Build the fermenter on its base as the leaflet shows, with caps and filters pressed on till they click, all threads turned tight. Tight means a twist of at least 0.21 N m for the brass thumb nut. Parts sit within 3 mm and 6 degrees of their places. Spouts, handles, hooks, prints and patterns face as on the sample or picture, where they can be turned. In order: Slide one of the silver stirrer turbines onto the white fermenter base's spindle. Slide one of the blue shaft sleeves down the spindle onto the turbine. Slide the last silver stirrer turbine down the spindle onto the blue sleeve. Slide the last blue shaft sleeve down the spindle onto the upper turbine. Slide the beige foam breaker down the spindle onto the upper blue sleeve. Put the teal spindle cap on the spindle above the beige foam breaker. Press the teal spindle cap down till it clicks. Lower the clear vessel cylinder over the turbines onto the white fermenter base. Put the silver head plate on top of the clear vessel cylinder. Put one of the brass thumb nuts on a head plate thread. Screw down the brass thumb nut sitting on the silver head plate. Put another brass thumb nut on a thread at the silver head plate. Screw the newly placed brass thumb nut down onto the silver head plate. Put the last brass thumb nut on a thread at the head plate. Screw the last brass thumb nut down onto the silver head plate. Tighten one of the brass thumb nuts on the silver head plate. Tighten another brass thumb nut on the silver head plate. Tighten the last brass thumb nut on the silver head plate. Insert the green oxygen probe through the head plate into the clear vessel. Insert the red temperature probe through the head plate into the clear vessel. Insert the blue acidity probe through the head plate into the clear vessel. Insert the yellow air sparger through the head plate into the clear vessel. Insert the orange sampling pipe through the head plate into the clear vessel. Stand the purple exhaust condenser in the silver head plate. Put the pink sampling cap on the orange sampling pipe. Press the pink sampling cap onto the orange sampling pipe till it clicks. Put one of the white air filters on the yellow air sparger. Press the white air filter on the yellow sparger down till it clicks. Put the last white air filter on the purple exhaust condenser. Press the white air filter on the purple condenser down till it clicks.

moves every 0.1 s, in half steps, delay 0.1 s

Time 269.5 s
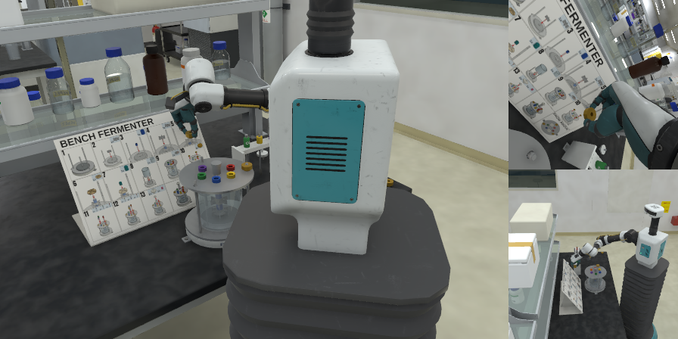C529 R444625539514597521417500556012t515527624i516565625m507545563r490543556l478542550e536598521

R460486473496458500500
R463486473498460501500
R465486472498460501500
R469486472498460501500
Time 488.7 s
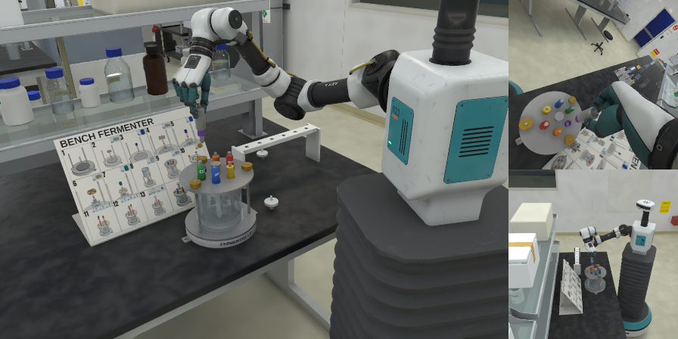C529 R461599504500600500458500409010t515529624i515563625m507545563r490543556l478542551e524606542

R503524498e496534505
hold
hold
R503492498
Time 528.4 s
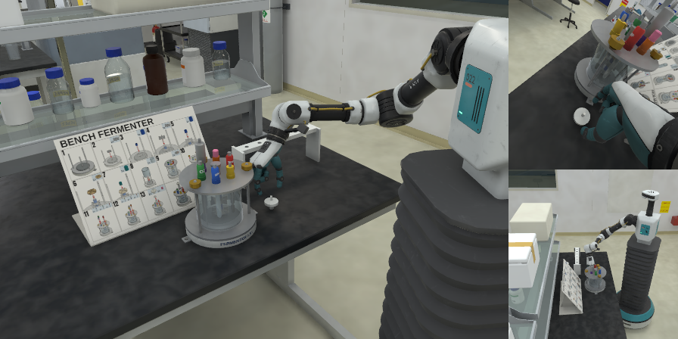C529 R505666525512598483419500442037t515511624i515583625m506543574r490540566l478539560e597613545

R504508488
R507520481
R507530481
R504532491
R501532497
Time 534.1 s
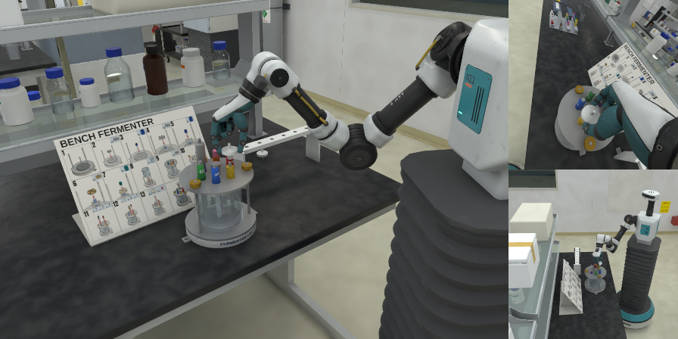C529 R479619495500598479400500499023t515520624i515571625m507545563r490543556l478542551e563625505

R501510497
R501508497
R501508497
R502506496
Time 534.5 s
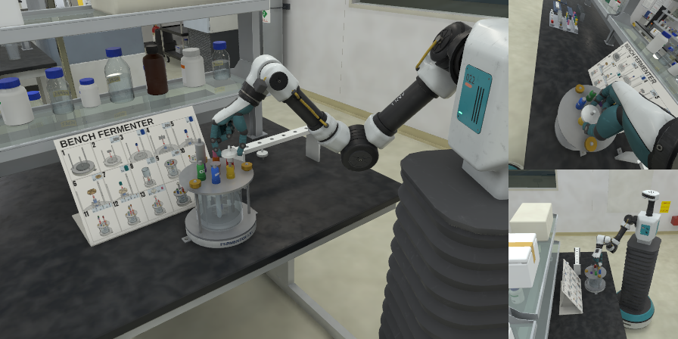C529 R479622495501598479400500499023t515520624i515571625m507545563r490543556l478542551e564626505

R502506496
R503506498
R502508499
R502508499
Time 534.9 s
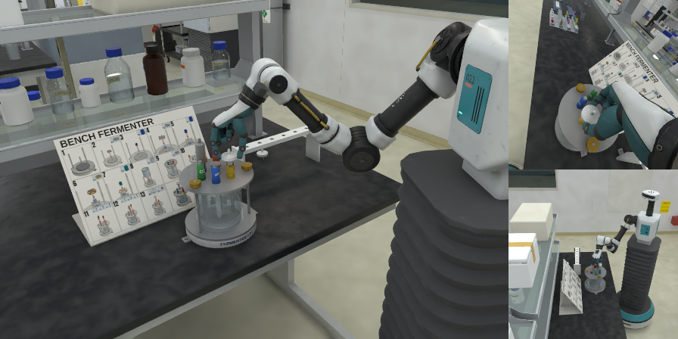C529 R479624495500598479400500499023t515520624i515571625m507545563r490543556l478542551e565626504

R502506499
R502506496
hold
R502496499
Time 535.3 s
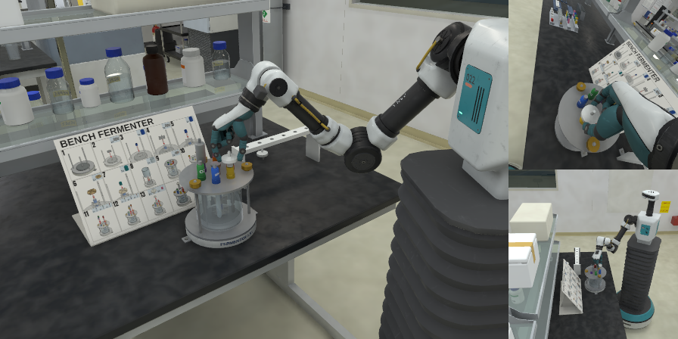C529 R479625495500598479400500499023t515520624i515571625m507545563r490543556l478542551e566627504

R502496499
hold
hold
hold
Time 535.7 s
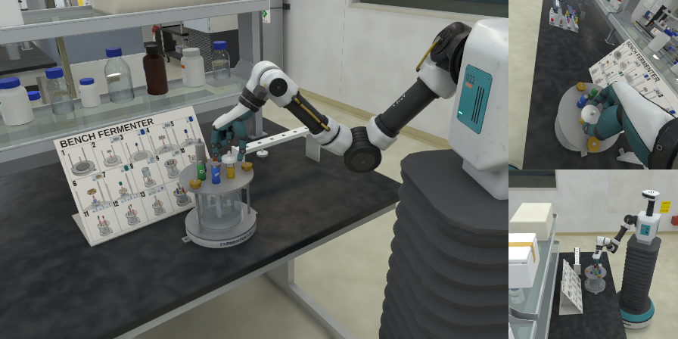C529 R479625495500598479400500499023t515520624i515571625m507545563r490543556l478542551e566627504

Rt502516497
Rt502513498i501488497
Rt500505499i500495499
Rt499499500i500501500
Rt499497500i500503500
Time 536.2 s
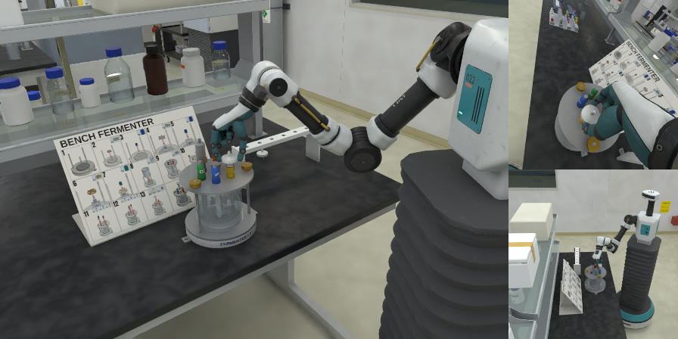C529 R479625495500598479400500499024t515519624i515572625m507545563r490543556l478542551e566627504

Rt500495500i501505500
hold
Rt500498500i500503500m500499503r500499502l500499501
Rm500499507r500497503l501498505
R502494496t500501500i499501500m500498507r500498506l500499504
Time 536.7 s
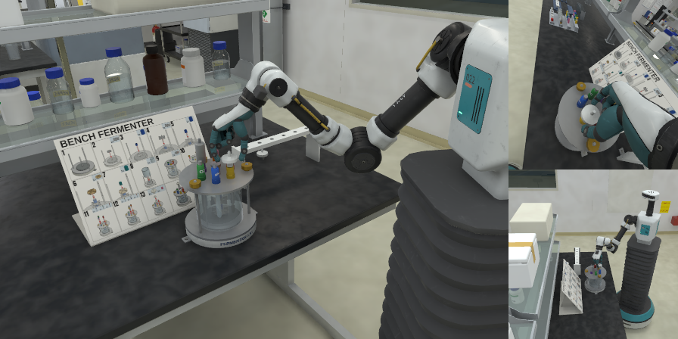C529 R479625495500598479400500499031t515515624i516577625m507545564r490543556l478542551e566627504

R503484498m500500506r500499504l501498504
R503474498m500500505l500499504
R504476500r500500502l501499504
Rr500500502
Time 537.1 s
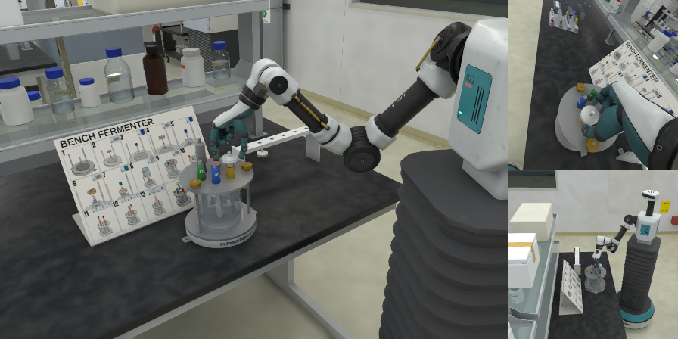C529 R479622495500598479400500499030t515515624i515577625m507544573r490540562l478539557e564626505

Rr500500502
Rr500500502l500500501
Rr500500502
Rt500511500i500489500r500500502
Rt500512500i500488500
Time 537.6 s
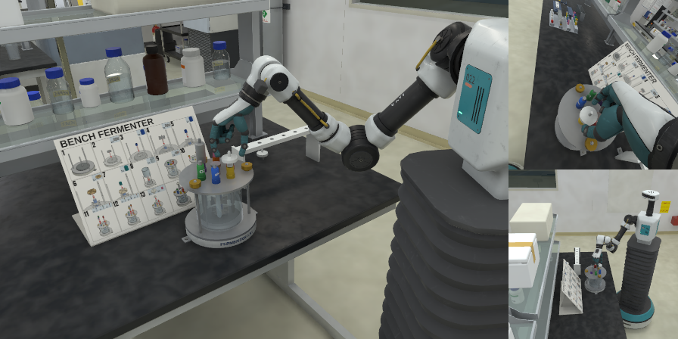C529 R479622495500598479400500499027t515517624i515575625m507544574r490540565l479539559e564626505

Rt500512500i501488500
Rt500509500i500494500
Rt500503500i500495500
Rt500503500
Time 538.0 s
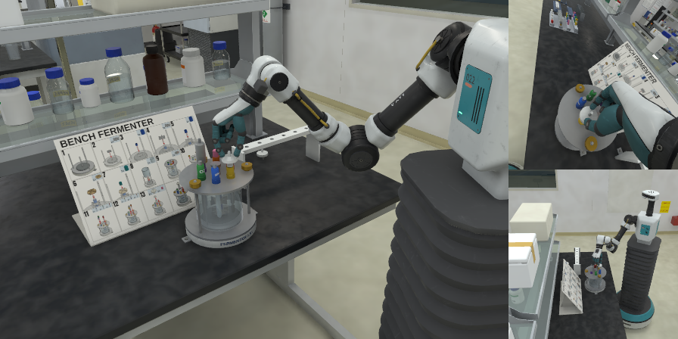C529 R479621495500598479400500499008t515530625i515564626m507544574r490540566l479539559e564626505

Rt500503499i501494499
Rt500508498i501490497m500500498r500500498l500501498
R502500499t499501500i500499500m499500500r499500500l501500500
R503506498t500499501r500500501l500500501
R503510498i499505501l500500501
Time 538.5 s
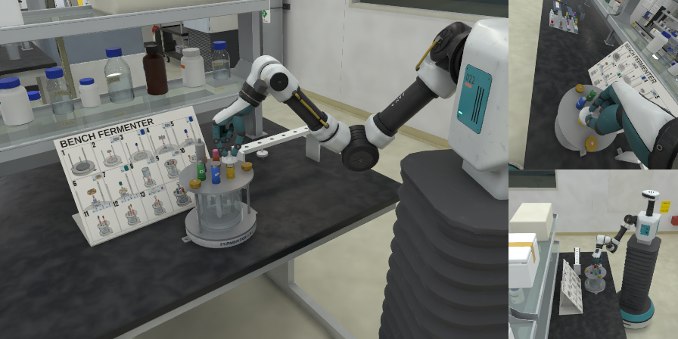C529 R479621495500598479400500499001t515535623i516557624m506544573r490540565l479539558e564626505

R502516496t500497501m500500501
R501520497i500503501
R501524497
R501526497
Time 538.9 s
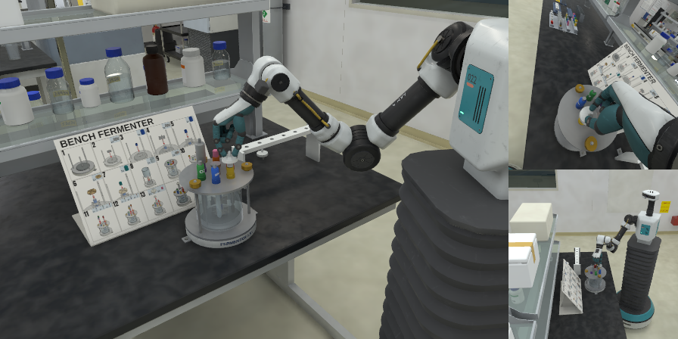C529 R479622495499598479400499499004t515533624i516561625m506544574r490540566l478539559e565626505

Ri499502500
Rt499498500
hold
Rt499498501
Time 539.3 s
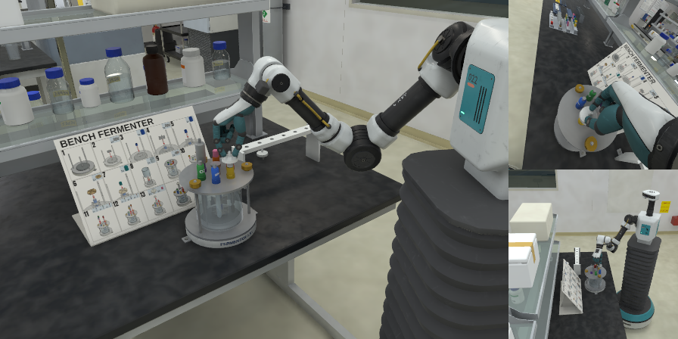C529 R479622495499598479400498499005t515532624i516561625m506544575r490540566l478539559e565626505

hold
R501528497
R501532497
hold
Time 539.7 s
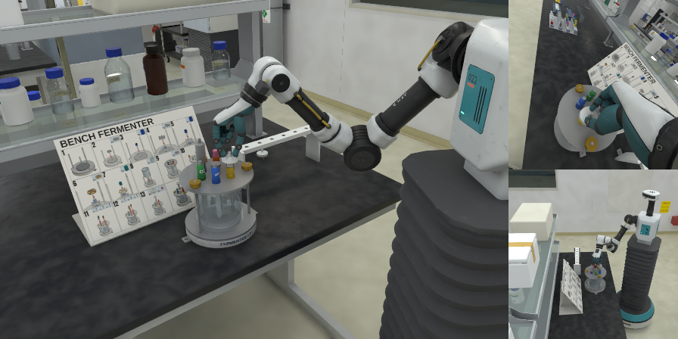C529 R479622496499598479400498499005t515532625i515561625m506544575r490540566l478539559e565626505

hold
R501516497t499492500i499508501
R500502496t499478499i499522500
R500494496t499469499i499530499
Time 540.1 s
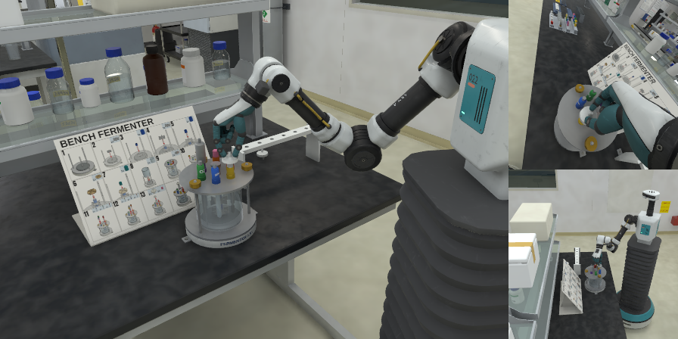C529 R479622495499598480400499499008t515530624i515563625m506544575r490540566l478539559e565626505

R501484497t500480499i500527498
R502464496t500495500i500506500
R503450501t501504501i501494501
R503450520505498501500i500491501
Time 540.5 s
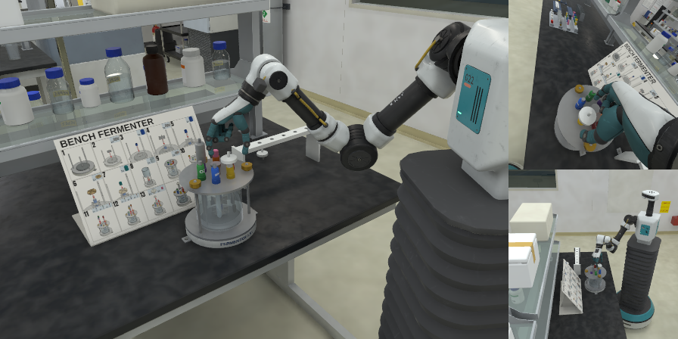C529 R479618495500598479400500499045t514507624i515590625m506544574r490540566l478539559e562624505

R499466548513496502500
R493494577522492501500t500501500i500498500
R489520593527488498500
R484538601532484495500
